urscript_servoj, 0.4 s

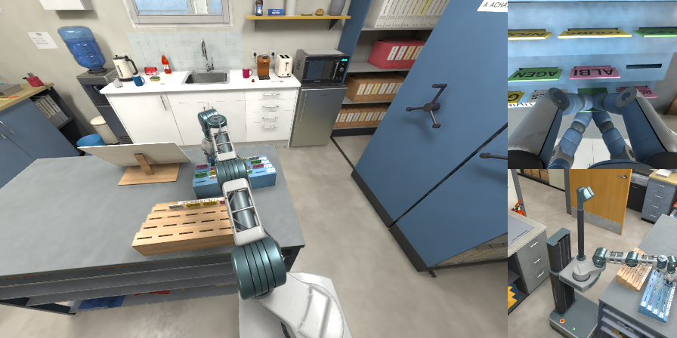R joints -55 42 68 18 -18 83 -21, 720 300 106, 18 8 -98, 60 78 17, 2, tips 0 -11 157, 11 0 157, 0 11 157, -11 0 157. Torso joints 589. Base. Camera 21 156 704, 71 -6 -70, -9 -100 0
servoj([-0.9535, 0.7252, 1.1870, 0.3075, -0.3077, 1.4457, -0.3715])
rq_move(251)
set_thumb([0.000, -0.011, 0.157])
set_index([0.011, 0.000, 0.157])
set_middle([0.000, 0.011, 0.157])
set_ring([-0.011, 0.000, 0.157])
set_torso([0.589])
set_base([0.000, 0.000, 0.0000])

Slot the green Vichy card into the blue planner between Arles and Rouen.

servoj([-0.9623, 0.7253, 1.2639, 0.2504, -0.2458, 1.4252, -0.4246])
rq_move(255)
set_thumb([0.000, -0.001, 0.152])
set_index([-0.002, -0.001, 0.149])
set_middle([-0.001, -0.004, 0.148])
set_ring([0.004, -0.001, 0.148])
set_base([0.000, 0.000, 0.0002])
